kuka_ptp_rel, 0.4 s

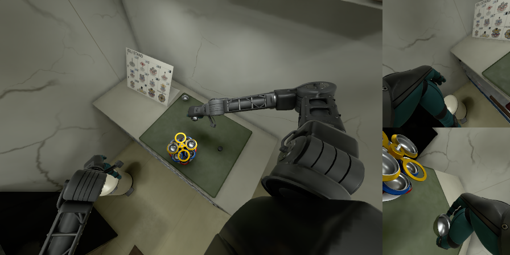R joints -5 77 -27 116 30 -34 17, 460 -389 984, 20 -28 -94, 84 53 2, 32, tips 15 14 124, 15 77 125, 6 44 63, -10 43 56. L joints 49 37 -61 115 28 -87 63, 527 102 1107, 0 0 -100, -100 0 0, 96, tips 15 12 123, 21 -106 124, 4 -106 125, -13 -107 122. Torso joints 529. Base. Camera 201 -48 1673, 29 -35 -89, -76 -65 0

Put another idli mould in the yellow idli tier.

R: PTP_REL {A1 6.17, A2 -6.66, A3 -4.40, A4 7.67, A5 0.44, A6 -8.41, A7 -8.04}
R: GRIP(16.8)
